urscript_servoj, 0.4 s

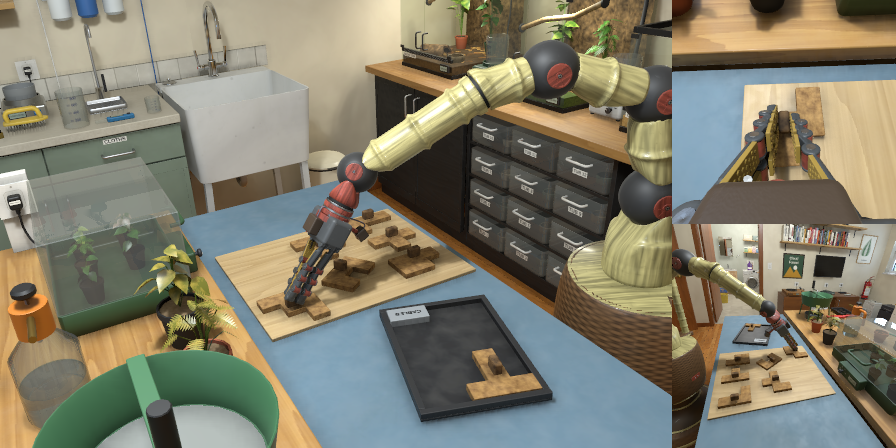R joints -9 8 54 58 28 29 -44, 787 189 836, 49 31 -82, 54 -84 1, 15. Torso joints 19. Base. Camera 560 1257 1524, 11 -89 -44, -99 -9 -6
servoj([-0.1640, 0.1347, 0.9509, 1.0164, 0.4811, 0.5035, -0.7648])
rq_move(226)
set_torso([0.019])
set_base([0.000, 0.000, 0.0000])

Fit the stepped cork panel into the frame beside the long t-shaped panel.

servoj([-0.1630, 0.1305, 0.9399, 1.0178, 0.4708, 0.5162, -0.7534])
rq_move(240)
set_base([0.000, 0.000, -0.0001])
